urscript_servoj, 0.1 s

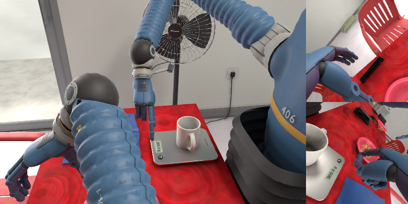R joints -40 122 39 136 115 -32 -29, 480 -184 111, 0 -1 -100, 11 99 -1, 0, tips 35 90 107, 30 118 142, 6 31 68, -9 29 62. L joints 82 41 -62 119 53 -98 66, 697 127 198, 0 0 -100, -100 0 0, 116, tips 15 27 139, 23 -111 142, 6 -111 142, -10 -112 137. Torso joints 260. Camera 539 509 627, -10 -84 -53, -99 12 -1
servoj([-0.7009, 2.1364, 0.6892, 2.3710, 2.0118, -0.5617, -0.5104]) # right
rq_move(255) # right
set_thumb([0.035, 0.090, 0.107]) # right
set_index([0.030, 0.118, 0.142]) # right
set_middle([0.006, 0.031, 0.068]) # right
set_ring([-0.009, 0.029, 0.062]) # right
servoj([1.4357, 0.7174, -1.0902, 2.0718, 0.9181, -1.7071, 1.1433]) # left
rq_move(0) # left
set_thumb([0.015, 0.027, 0.139]) # left
set_index([0.023, -0.111, 0.142]) # left
set_middle([0.006, -0.111, 0.142]) # left
set_ring([-0.010, -0.112, 0.137]) # left
set_torso([0.260])

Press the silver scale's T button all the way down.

servoj([-0.7403, 2.1555, 0.6356, 2.4046, 1.9184, -0.4840, -0.4859]) # right
set_middle([0.006, 0.030, 0.068]) # right
servoj([1.4356, 0.7182, -1.0894, 2.0729, 0.9187, -1.7072, 1.1438]) # left
